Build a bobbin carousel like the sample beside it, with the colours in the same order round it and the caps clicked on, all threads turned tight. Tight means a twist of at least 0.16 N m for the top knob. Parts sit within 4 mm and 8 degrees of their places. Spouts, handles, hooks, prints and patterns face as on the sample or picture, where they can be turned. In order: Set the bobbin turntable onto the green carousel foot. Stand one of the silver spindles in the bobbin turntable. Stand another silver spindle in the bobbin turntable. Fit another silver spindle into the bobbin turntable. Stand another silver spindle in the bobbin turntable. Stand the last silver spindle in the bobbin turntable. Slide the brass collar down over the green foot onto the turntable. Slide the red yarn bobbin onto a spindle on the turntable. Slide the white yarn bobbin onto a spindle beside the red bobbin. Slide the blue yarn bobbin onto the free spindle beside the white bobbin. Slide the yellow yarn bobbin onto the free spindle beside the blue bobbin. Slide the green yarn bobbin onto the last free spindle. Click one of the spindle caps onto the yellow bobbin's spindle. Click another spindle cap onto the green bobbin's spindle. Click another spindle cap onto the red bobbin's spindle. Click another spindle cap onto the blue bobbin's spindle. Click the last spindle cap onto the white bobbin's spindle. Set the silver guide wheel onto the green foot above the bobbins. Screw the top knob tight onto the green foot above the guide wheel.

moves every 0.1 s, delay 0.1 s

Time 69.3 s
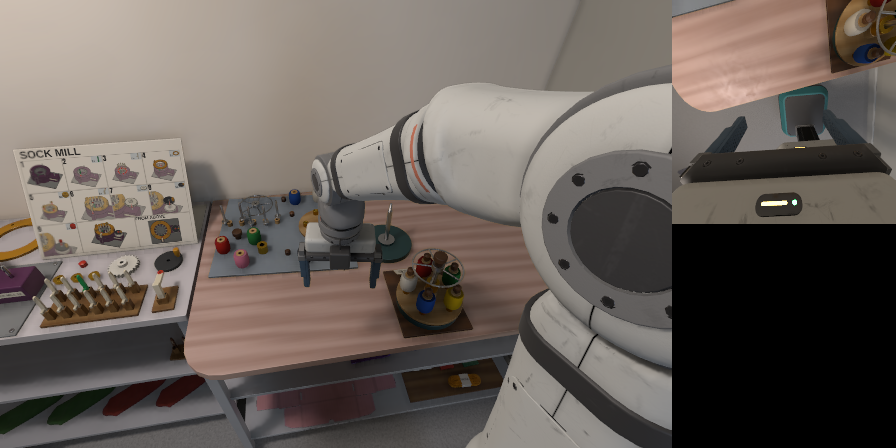C541 R502620348500600500600500497110e534517273

hold
B500500503
B502500510
B503500523
B505500538
R499500499 B506500553
B508501566
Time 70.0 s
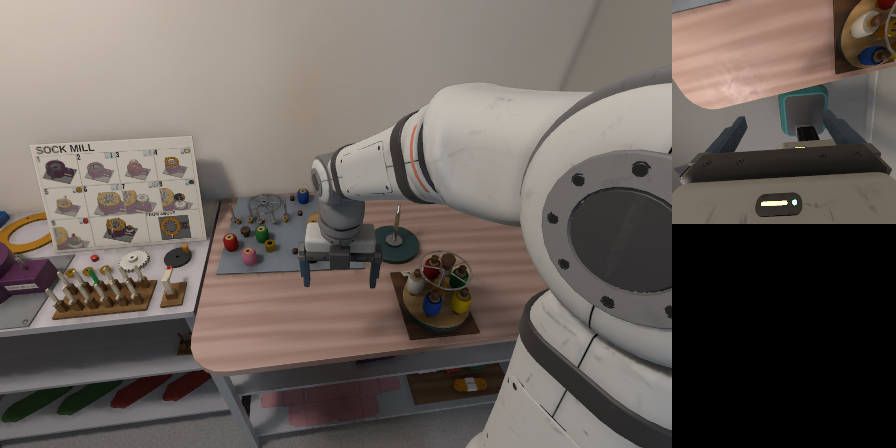C541 R502620348500600500600500496110e534517273

R499500500 B509501578
R499500500 B511502589
B512502598
B513503606
R500500500500499500500 B513503612
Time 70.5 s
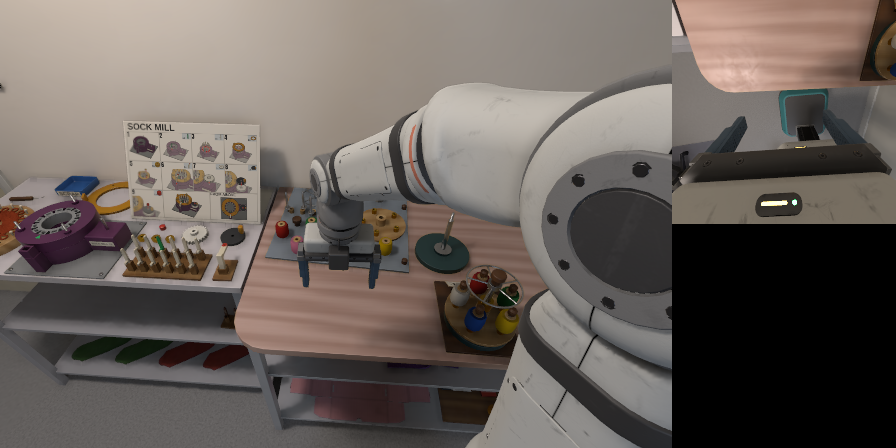C541 R502620348500600500600500496110e535517273

R500499499 B514505614
B514506612
B512505610
B511507607
B514512592
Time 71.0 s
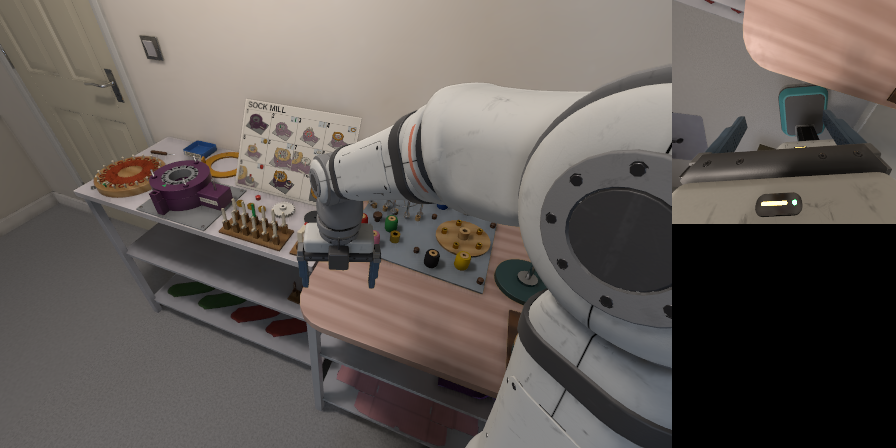C541 R502620348499600500600501497110e534517274

B511509576
B507506567
R504497496 B507510558
B506511549
R501501501500501500500 B504509541
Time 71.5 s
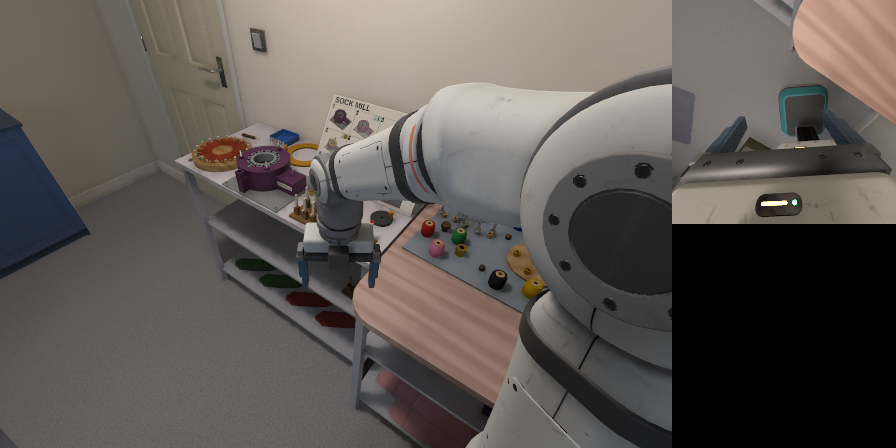C541 R502620348500600500600500497110e535517272

B504511531
B504512519
B503511507
R503499499 B506511492
B510511476
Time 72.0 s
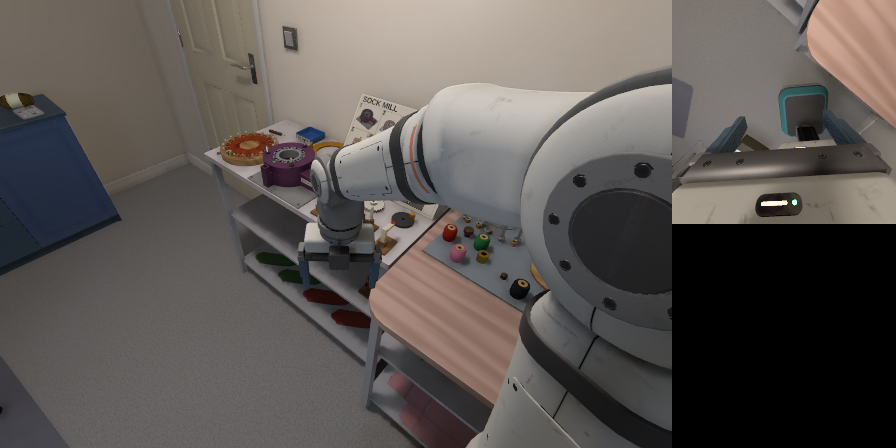C541 R502620348500600500600500496110e534517273

B514511457
B518510434
R501500500 B521509413
B524507394
R502500502 B526506380
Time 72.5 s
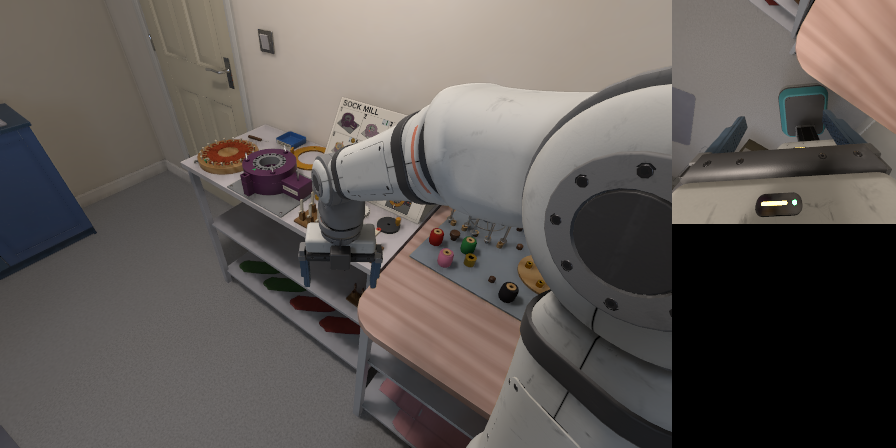C541 R503620348500600500600500496110e534517272

R501499500500501500500 B529505369
R501500501 B530503362
B529502357
B528501358
B529497368
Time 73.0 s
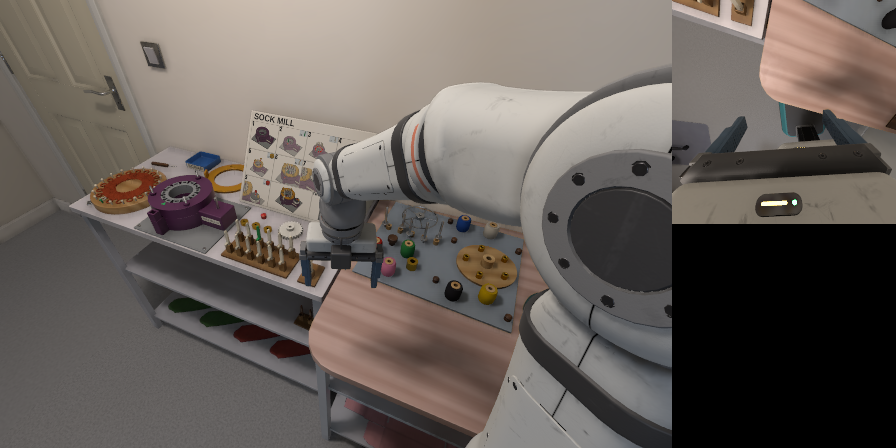C541 R503620349500600500600500496110e534517272

B527496378
B522498390
B521493414
B518492435
R500500500 B512493448
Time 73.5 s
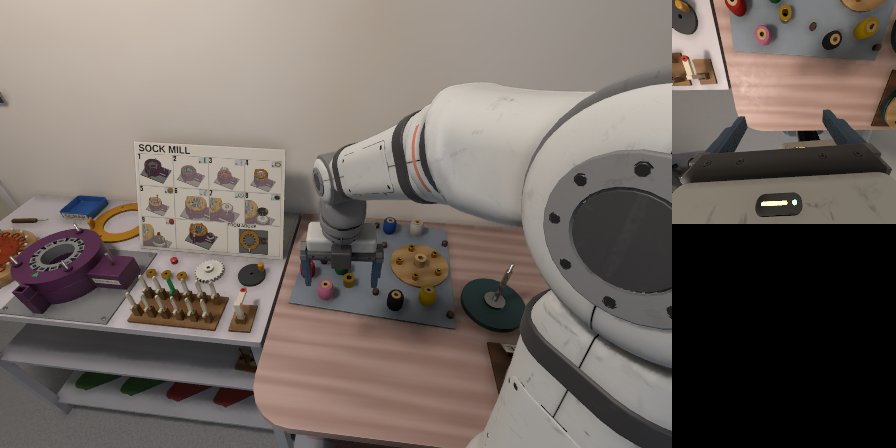C541 R503620348499600500600501496110e533517272

R496499497500499500500 B508490469
R500500499
hold
R498499498
hold
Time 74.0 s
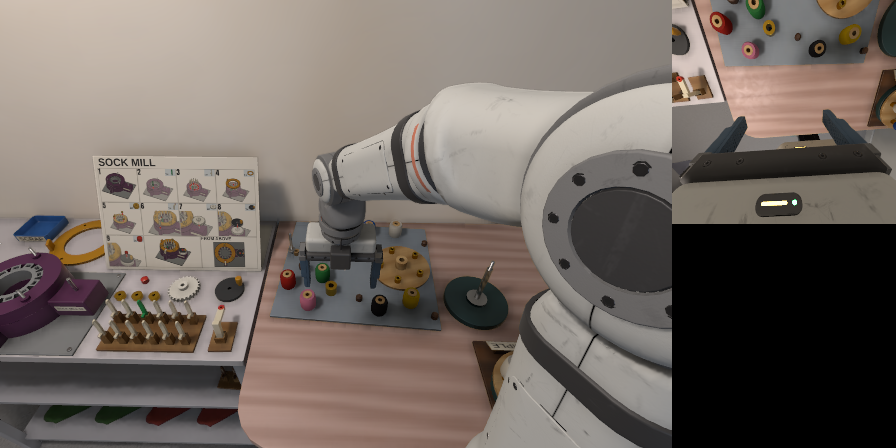C541 R503620348499600500600501496110e534517273

hold
hold
hold
hold
hold
hold
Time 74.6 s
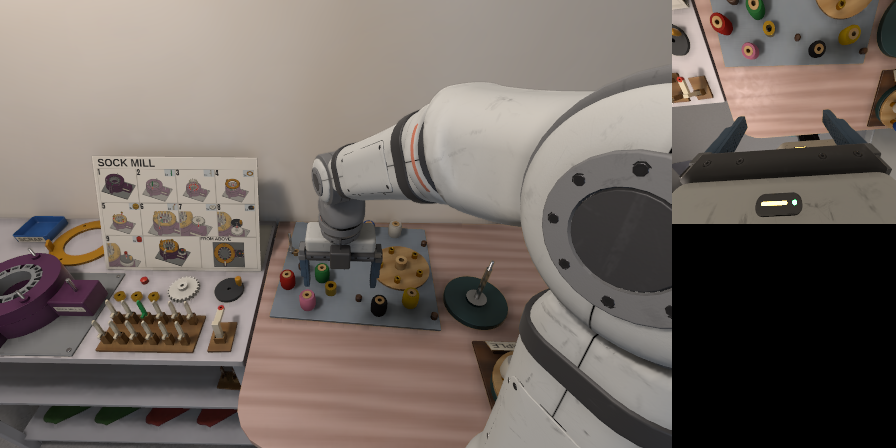C541 R502620348499600500600501496110e534517273

R503497503499500500460 B500500500
R507497509498500500460
R515506520496500500460
R522517531494500500460
R526526537492500500460
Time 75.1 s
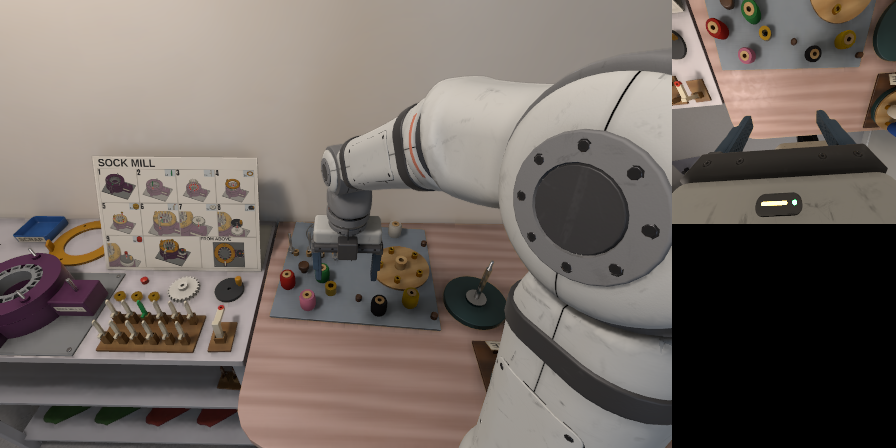C541 R507621354499600496600501496088e533518278

R528529538492500500465
R528530537492500500500
R528530537491499500500
R528531537491499500500
R528531537491500500500
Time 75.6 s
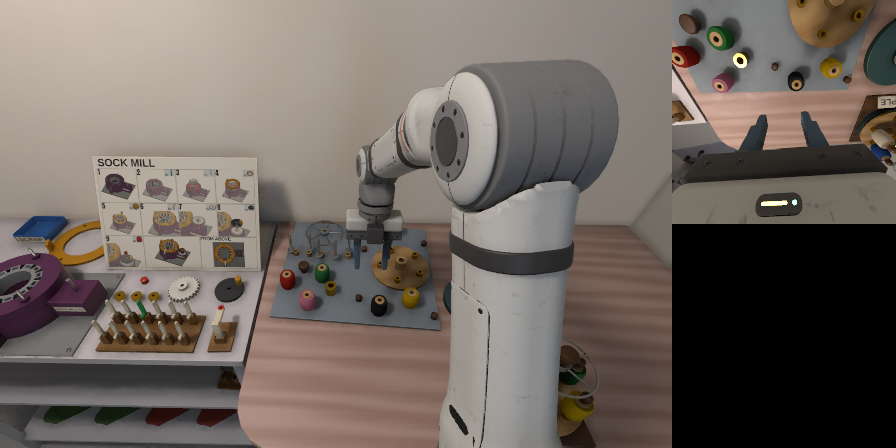C541 R521636373499598480600501497048e532526306

R528530537491500499500
R528530538490500499500
R528530538491500500500
R528530537491499500500
R527529536492499500500
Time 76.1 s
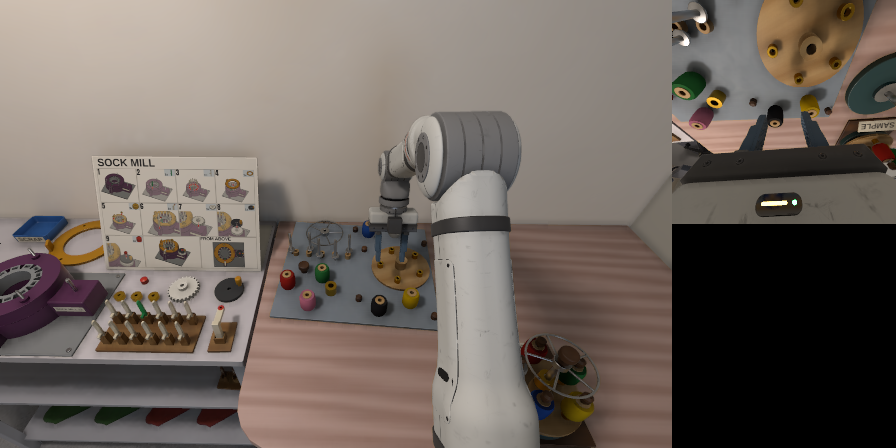C541 R536652393498593463600501497048e537546333

R526529536493500500500
R522525530494500500500
R517519523496500500500
R510511514498500499500
R506505508
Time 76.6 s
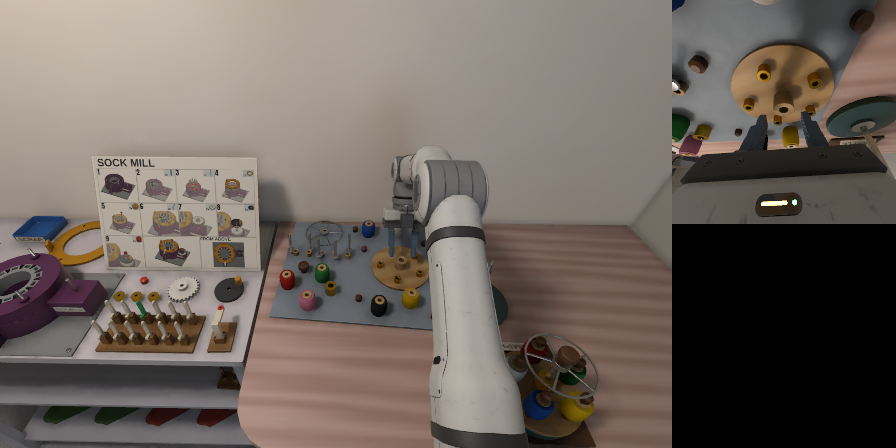C541 R547664408498588453600501498048e543572352

R502501503500500500500
R500500501
R500500500
hold
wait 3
R498503495
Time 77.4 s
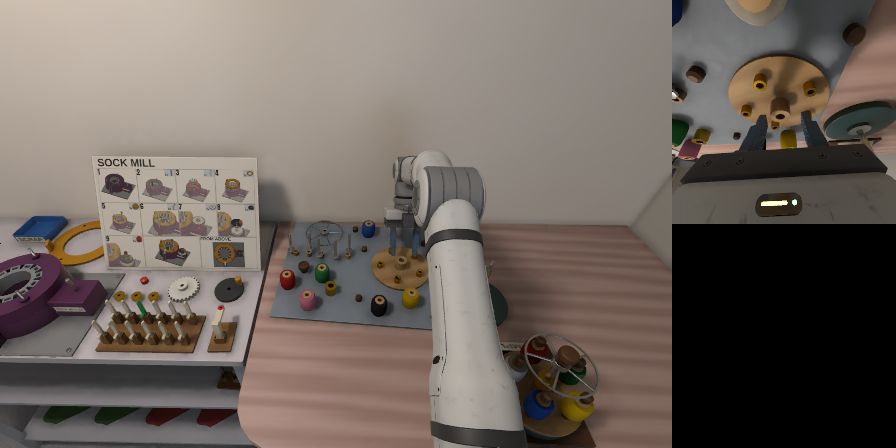C541 R548665410499588452600500498048e544576354

R496507490
R496513491
R498517495
R499515498
R499509499
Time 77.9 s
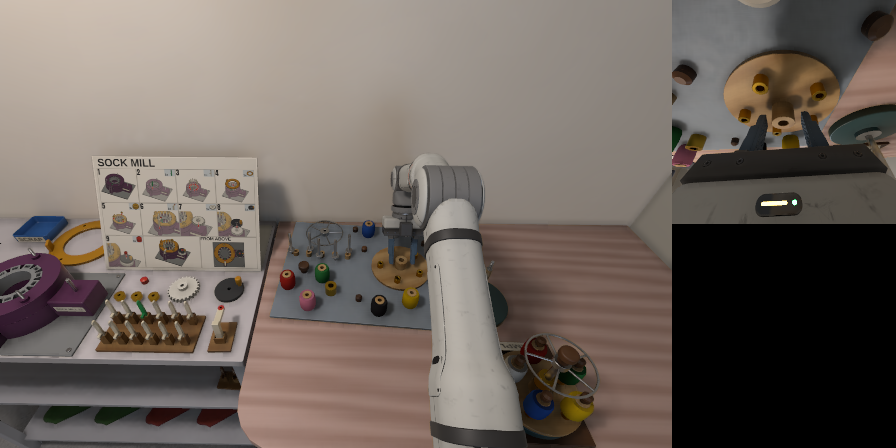C541 R547671407499588452600500498048e543575353

hold
R500501500
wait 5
R500500500500500500477
hold
hold
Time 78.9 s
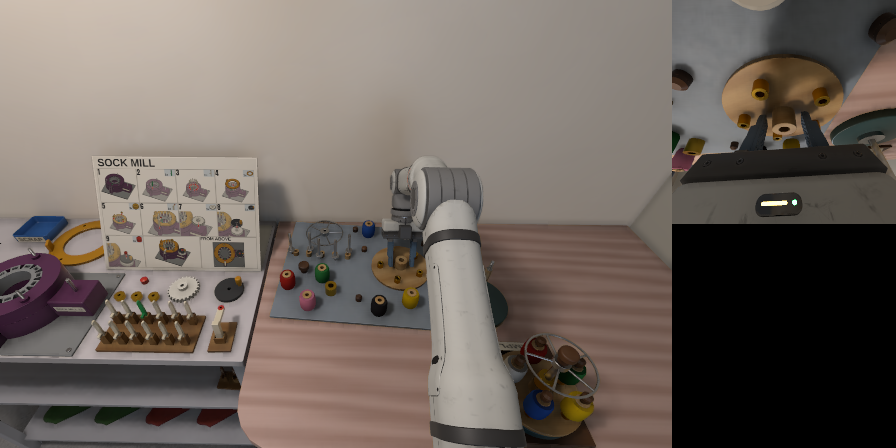C541 R547673407499588452600500498048e543576354

hold
hold
hold
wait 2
R500492500
R501482500
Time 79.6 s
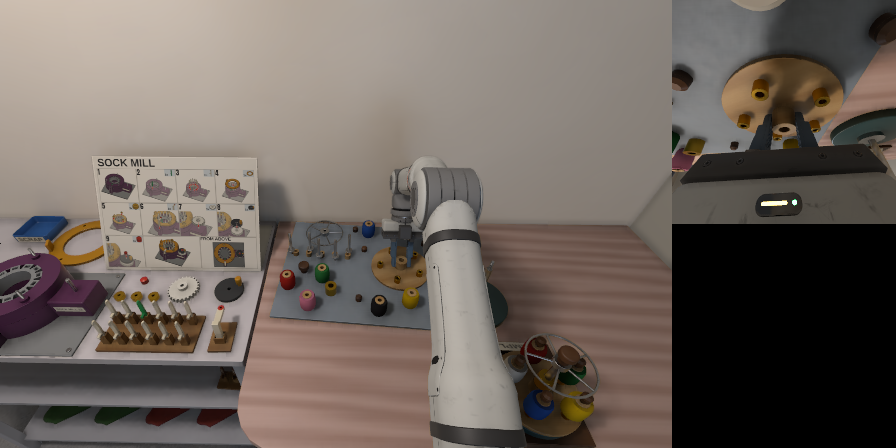C541 R547673407499588452600500498030e543576354

R502465499
R505453497500501500500
R510445494500502500500
R516446489500503500500
R524450484499505500500
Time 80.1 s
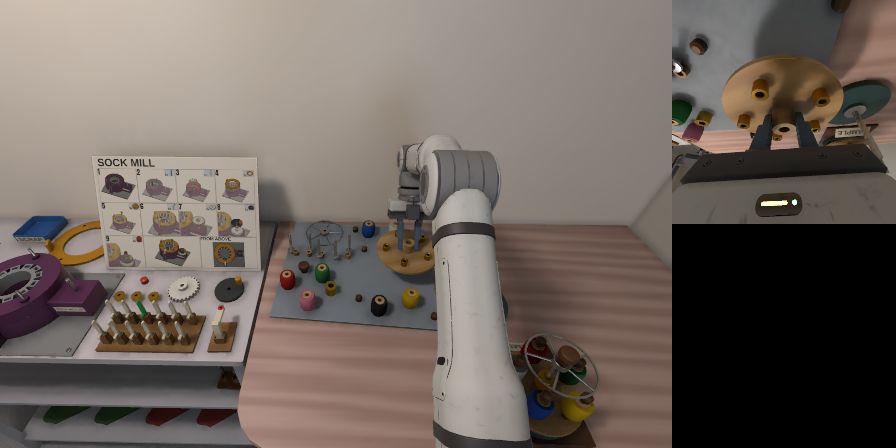C541 R550652405498588453600500496030e544566348

R531456480499507500500
R537464476500509500500
R541471473500510500500
R544476471500511500500
R545480471499511500500
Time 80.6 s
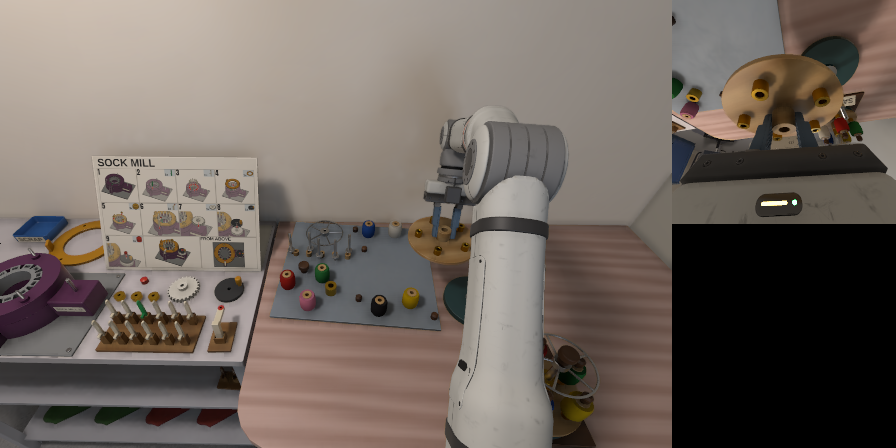C541 R568632393490588453598501481030e553551337

R546485470499511499500
R544491471500510499500
R536502476500508500500
R525510483500505500500
R513512492
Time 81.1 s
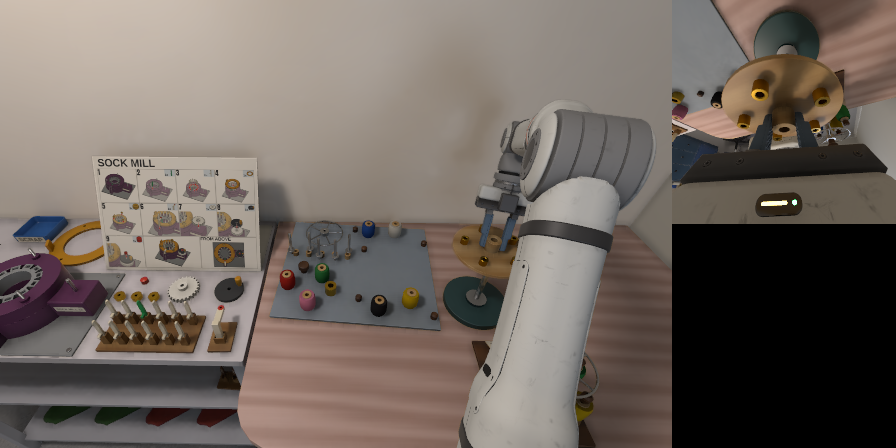C541 R589629379482588456593501464030e564544326

R505509497
hold
R500501500
hold
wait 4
R499504500
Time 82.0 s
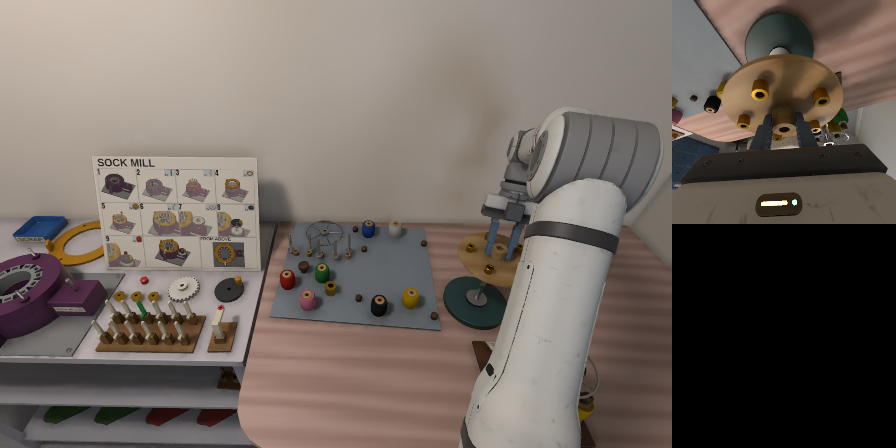C541 R591632378483588456593500463030e567544326

R498509501
R498514501
R499516500
R500516499
R501516500500501500500
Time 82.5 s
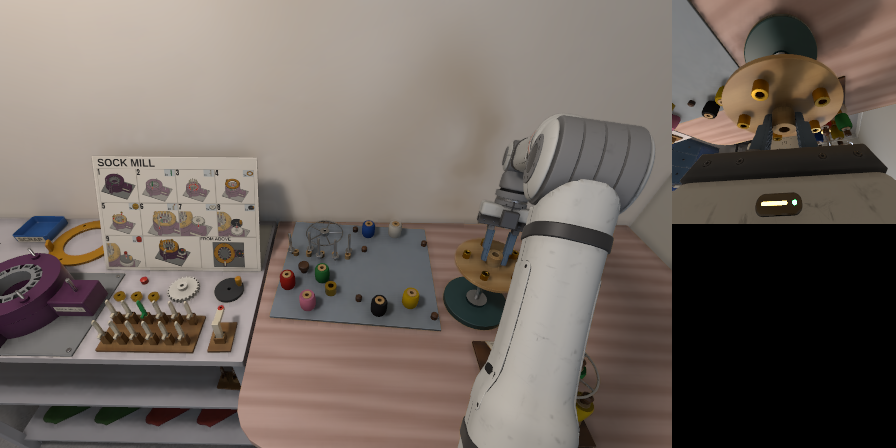C541 R590639378483588456593500463030e567546327

R500519500
R500523500
R500531499
R500538499
R500541500
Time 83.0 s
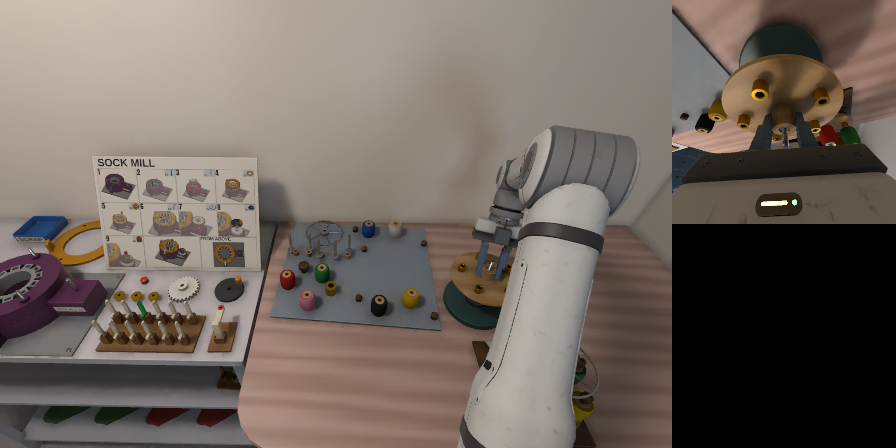C541 R591652378482588456593500463030e569551331

R499539500
R500531499
R500521499
R500512500
R499506500
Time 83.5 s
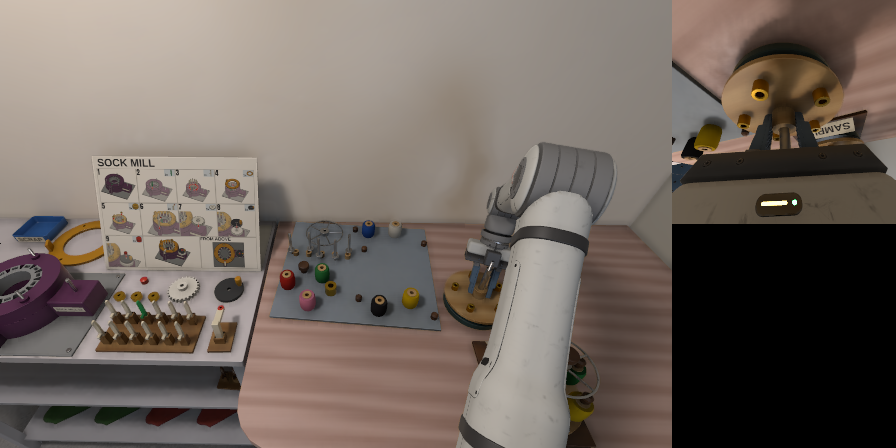C541 R591668378482588456593500462030e572559337

R499502500
hold
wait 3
R500502499500500500516
hold
hold
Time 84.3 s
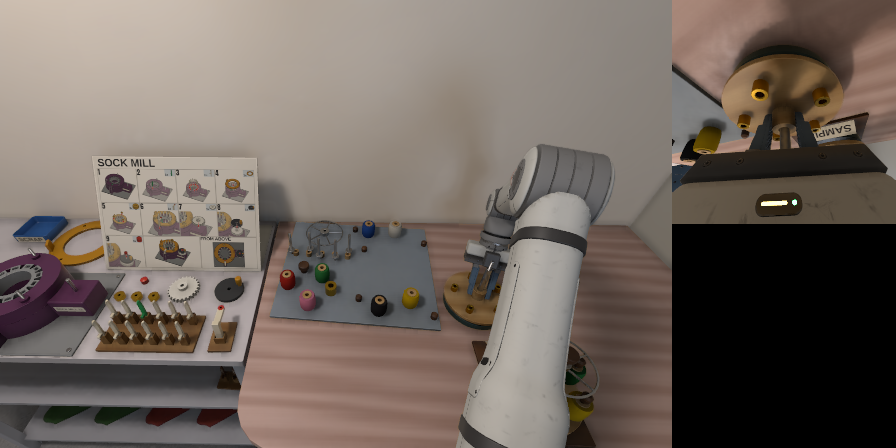C541 R591669378482588456593500463031e572560338

R500501500
hold
hold
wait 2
R499493500
R499483500
